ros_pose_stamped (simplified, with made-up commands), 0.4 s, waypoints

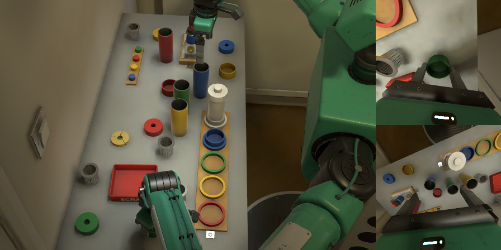R 464 -189 244, 0 0 -100, 0 100 0, 110. L 486 292 29, 16 -6 -98, 34 94 0, 59. Camera 267 815 1085, 15 -63 -76, -97 -24 1
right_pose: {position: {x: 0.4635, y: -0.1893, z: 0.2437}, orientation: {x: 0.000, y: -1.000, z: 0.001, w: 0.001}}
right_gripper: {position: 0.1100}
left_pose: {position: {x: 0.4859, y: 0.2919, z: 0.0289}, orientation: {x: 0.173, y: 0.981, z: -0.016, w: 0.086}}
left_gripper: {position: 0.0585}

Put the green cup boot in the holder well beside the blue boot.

right_pose: {position: {x: 0.4636, y: -0.1890, z: 0.2436}, orientation: {x: 0.000, y: -1.000, z: 0.000, w: 0.001}}
left_pose: {position: {x: 0.4863, y: 0.2872, z: 0.0549}, orientation: {x: 0.177, y: 0.980, z: -0.017, w: 0.086}}
left_gripper: {position: 0.0525}
